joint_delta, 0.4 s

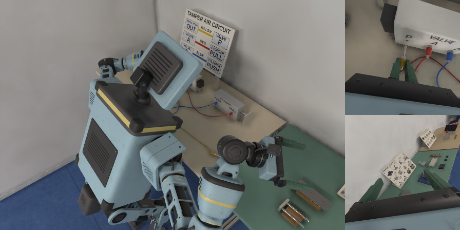R joints 117 117 -28 122 -112 87 53, 271 -629 456, 69 -67 -26, -72 -67 -20, 110. L joints 100 71 -67 112 -114 74 42, 559 388 53, 49 1 -87, 1 -100 -1, 13. Torso joints 361. Base. Camera -240 -745 1065, 41 59 -70, 80 -60 -4

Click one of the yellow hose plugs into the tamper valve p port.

L501486502479497494487487 B500500500
